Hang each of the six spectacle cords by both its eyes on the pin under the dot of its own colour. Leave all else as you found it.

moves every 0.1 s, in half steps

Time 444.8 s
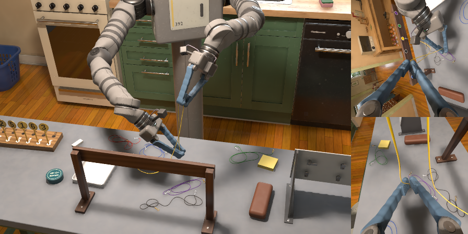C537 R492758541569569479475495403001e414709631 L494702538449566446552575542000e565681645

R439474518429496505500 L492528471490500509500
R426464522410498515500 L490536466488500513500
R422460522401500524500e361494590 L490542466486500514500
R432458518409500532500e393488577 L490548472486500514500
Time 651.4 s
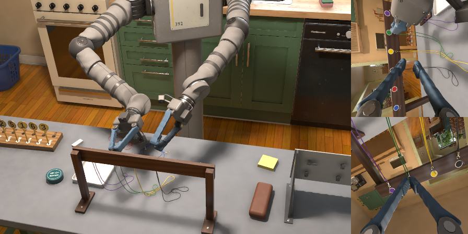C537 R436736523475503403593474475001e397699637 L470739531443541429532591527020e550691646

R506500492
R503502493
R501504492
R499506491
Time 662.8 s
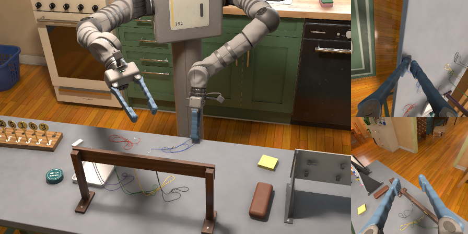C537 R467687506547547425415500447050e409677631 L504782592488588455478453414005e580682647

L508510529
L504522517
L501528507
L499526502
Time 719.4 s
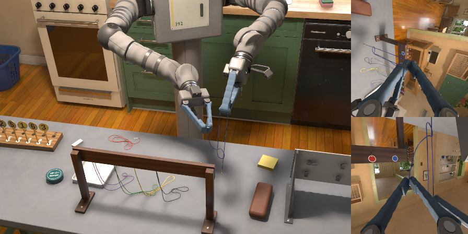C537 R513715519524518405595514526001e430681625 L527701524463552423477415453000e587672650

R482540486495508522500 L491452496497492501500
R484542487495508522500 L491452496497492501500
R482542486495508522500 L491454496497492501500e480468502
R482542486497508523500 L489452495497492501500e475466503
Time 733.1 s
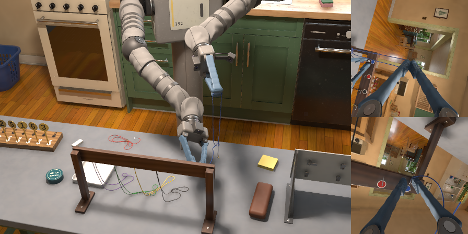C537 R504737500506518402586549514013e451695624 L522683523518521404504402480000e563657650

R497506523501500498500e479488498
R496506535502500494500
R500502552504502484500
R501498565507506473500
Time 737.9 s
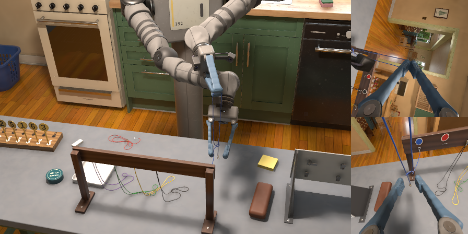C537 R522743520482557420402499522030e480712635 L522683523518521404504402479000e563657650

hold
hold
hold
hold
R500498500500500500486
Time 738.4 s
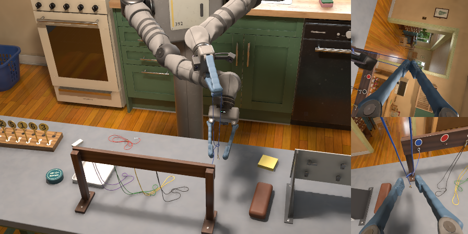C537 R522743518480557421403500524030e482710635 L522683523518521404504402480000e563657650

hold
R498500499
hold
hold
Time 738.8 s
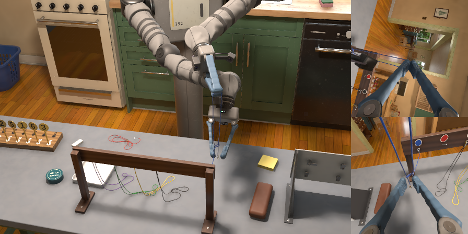C537 R521743518480557421403500524016e482710635 L522683523518521404504402480000e563657650

hold
R498500499500500500484
hold
hold
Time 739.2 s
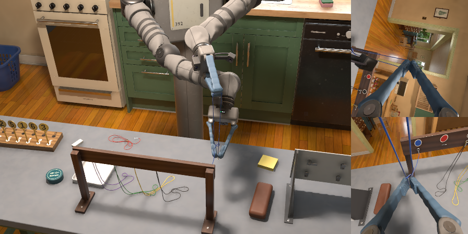C537 R521743518480557421403500524001e482710635 L522683523518521404504402480000e563657650

hold
hold
hold
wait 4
R497498501500492511500 L500504500
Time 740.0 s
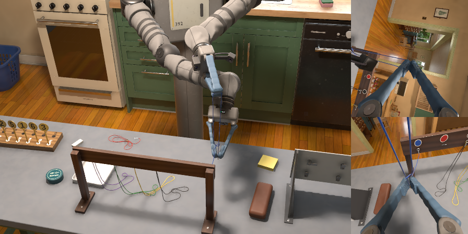C537 R521743518480557421403500524001e482710635 L522683523518521404504402480000e563657650

R495496502503482525500 L499508497502502501500
R488494502504466549500 L499516497504504502500
R484492502506452570500e449526488 L498520495508504501500
R477492504508442585500 L498524495508504501500
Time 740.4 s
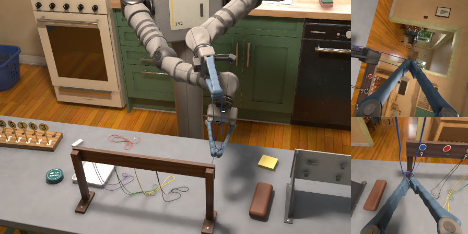C537 R520742519480554418403478509001e477714634 L522685523516523404504403478000e563658650

R477490504510436597500 L498526495510504502500e498504499
R477490504510436601500 L500532494510506502500e503506499
R477490504511436606500 L507538492510506502500e507508499
R477490504511438606500 L517548490510506502500
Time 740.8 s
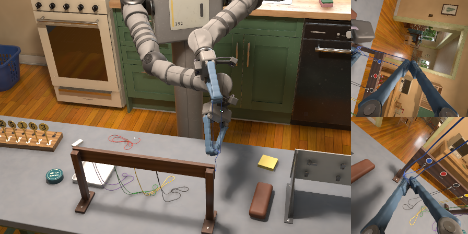C537 R516740519482549415426436479001e467716631 L522689522514527405504404473000e563659649

R477490504510440608500 L529558488513506501500
R478490502509442610500 L543570485513508501500
R478492500509444610500 L552576484513508501500
R479492498508446611500e449472483 L554582483513508501500
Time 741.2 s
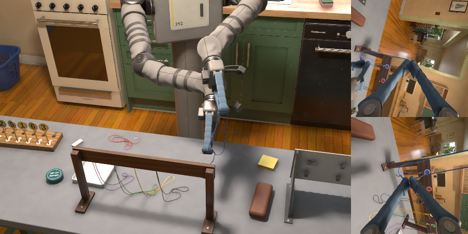C537 R512738519483541410495409459001e457715629 L527700519509534407503406466000e568664648

R480496496508448611500e452466485 L556582484513506501500
R480494496506450613500e457462484 L556582484513506501500
R481496494506452613500e460460486 L559582483513506501500
R481494494505454614500 L556582484513508501500
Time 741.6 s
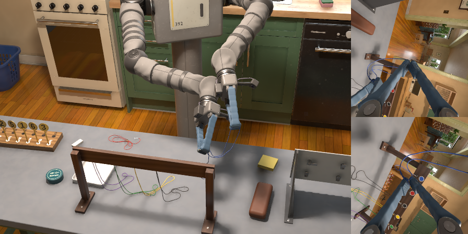C537 R509737519486534407560429464001e450710626 L537713517506541409502409459000e573670647

R481494494506456617500 L556582484513508501500
R480494496504460616500 L554580483513508501500
R481494494503462618500 L551576486512506503500
R482496486503464618500 L542560487508506501500
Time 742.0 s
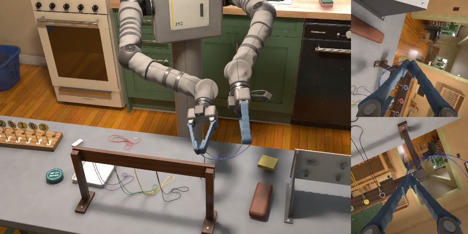C537 R507736518487528405595476480001e445703625 L544725514502547412501412453000e576678647

R483496478503466618500e499450493 L532544491506504500520
R484494465503468614500e513452495 L519526495
R485494457502472607500e523458496
R486496451501478587500e530472500
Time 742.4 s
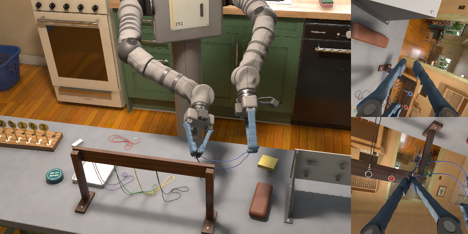C537 R504736513489521403589546500001e447696624 L549732513500550413500413450020e577682646

R487498452500486563500
R491498459500492537500
R492498471
R496498483
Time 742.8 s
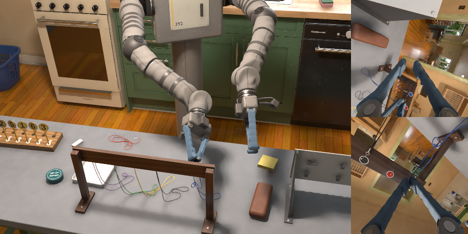C537 R502735506490518402572569505001e451695624 L550732513500550413500413450020e577682646

hold
hold
hold
R500500500
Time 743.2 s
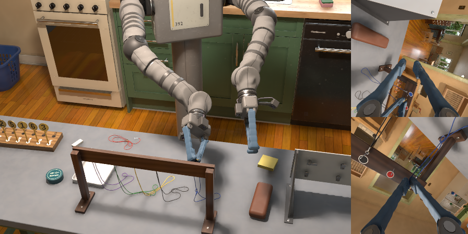C537 R501735505490518402572570505001e452695624 L550732513500550413500413450020e577682646

hold
hold
hold
hold
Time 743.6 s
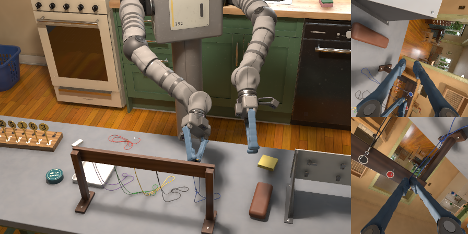C537 R501735505490518402572570505001e452695624 L550732513500550413500413450020e577682646

hold
hold
hold
hold
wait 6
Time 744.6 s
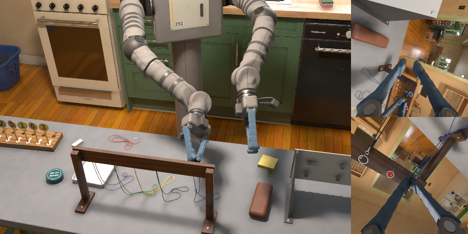C537 R501735505490518402572570505001e452695624 L550732513500550413500413450020e577682646

hold
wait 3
R503500499
R505498498
R510498497
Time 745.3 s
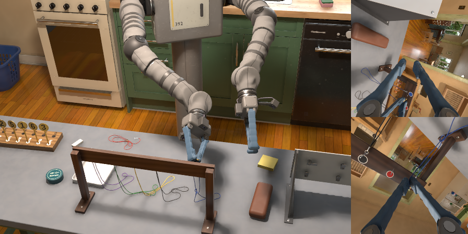C537 R502735505490518402572570505001e452695624 L550732513500550413500413450020e577682646

R512496496
R513498495
R511498494
R506502492
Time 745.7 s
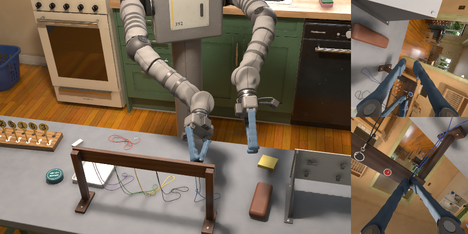C537 R504735504490518402572570505001e455695624 L550732513500550413500413450020e577682646

R501502492
R501506492
R499506491
R497508490
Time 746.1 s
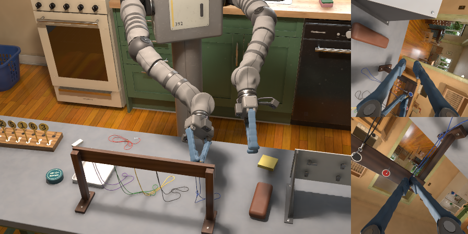C537 R504735503490518402572570505001e457696625 L550732513500550413500413450020e577682646

R497508490
R496508490
R496508488
R496508488
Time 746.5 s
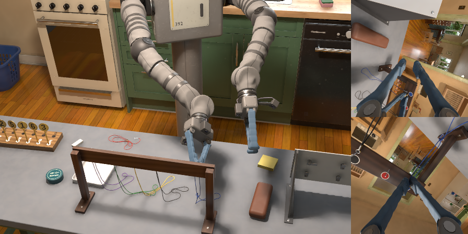C537 R503737501490518402572570505001e459698625 L550732513500550413500413450020e577682646

hold
R498504495
hold
hold
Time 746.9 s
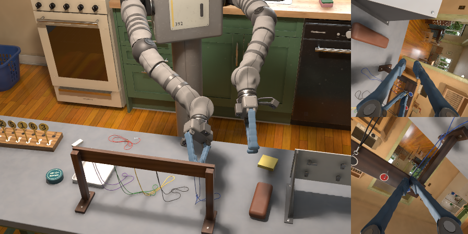C537 R503737500490518402572570505001e460699626 L550732513500550413500413450020e577682646

hold
hold
hold
hold
hold
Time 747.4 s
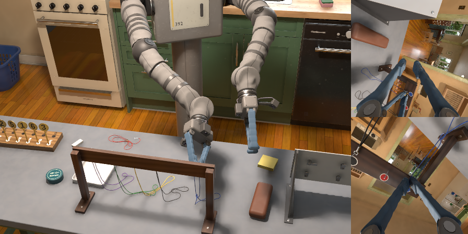C537 R503737500490518402572570505001e460699626 L550732513500550413500413450020e577682646

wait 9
R500500500500500500510
R500500500500500500507
hold
hold
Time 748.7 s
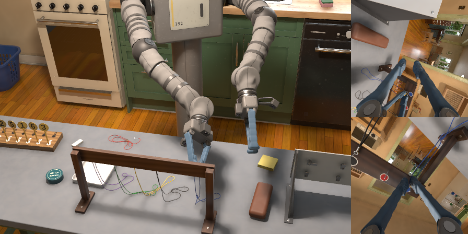C537 R503737500490518402572570505013e460699626 L550732513500550413500413450020e577682646

hold
hold
hold
R500502504
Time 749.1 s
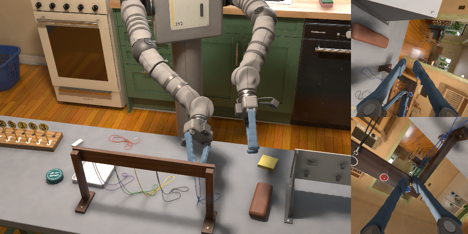C537 R503737500490518402572570505013e460699626 L550732513500550413500413450020e577682646

R498504510
R496504520
R495504528
R496498542
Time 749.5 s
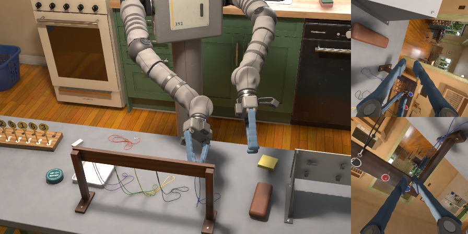C537 R503738503490518402572570506013e456698625 L550732513500550413500413450020e577682646

R500488552
R505474562
R508464566e448462494
R508464559
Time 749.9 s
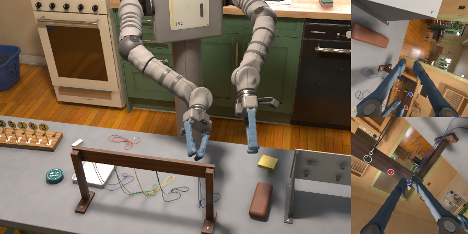C537 R503735512491518402572570506013e447694624 L550732513500550413500413450020e577682646

R506470544
R504482528
hold
hold
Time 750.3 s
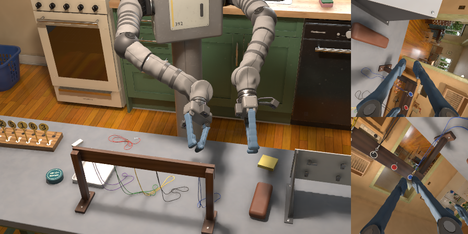C537 R504731518490518402572570506013e444691623 L550732513500550413500413450020e577682646

hold
hold
hold
hold
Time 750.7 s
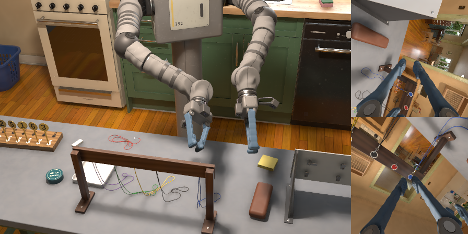C537 R504731518490518402572570505013e444691623 L550732513500550413500413450020e577682646

hold
hold
hold
hold
